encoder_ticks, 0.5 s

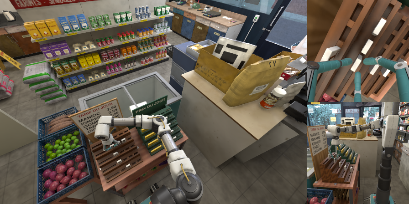R joints 76 18 -78 85 -111 93 64, 548 42 202, 12 0 -99, -99 0 -12, 29, tips 0 -21 200, 18 10 199, -18 10 200. Torso joints 464. Base. Camera 47 -43 1186, 56 -33 -76, -51 -86 0
2916,2255,1161,3014,790,3107,2779,29,0,-21,200,18,10,199,-18,10,200,464,0,0,2048

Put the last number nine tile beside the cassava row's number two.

2895,2253,1149,3008,772,3082,2778,29,0,-21,199,19,11,199,-18,10,200,464,0,0,2048
